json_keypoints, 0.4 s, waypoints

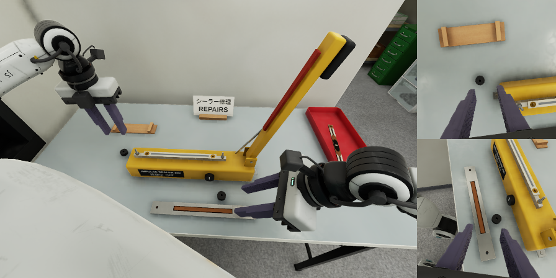R 337 47 99, -6 56 -83, 99 11 0, 52. L 339 478 129, 4 -1 -100, 47 -88 3, 40. Base. Head 29 48. Camera 139 38 522, 58 32 -75, 48 -88 0
{"right": {"points": [344.1, -20.1, 197.9, 301.2, 42.9, 98.5, 372.5, 50.8, 98.7]}, "left": {"points": [333.5, 479.1, 248.7, 353.0, 451.3, 129.8, 324.6, 503.9, 127.9]}, "base": [0.0, 0.0, 0.000], "head": [0.504, 0.844]}

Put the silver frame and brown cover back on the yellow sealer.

{"right": {"points": [322.5, 84.6, 162.1, 261.3, 129.5, 62.5, 325.7, 161.1, 63.0]}, "left": {"points": [335.0, 493.5, 168.0, 351.6, 468.0, 48.2, 318.8, 517.9, 47.9]}, "head": [0.503, 0.844]}
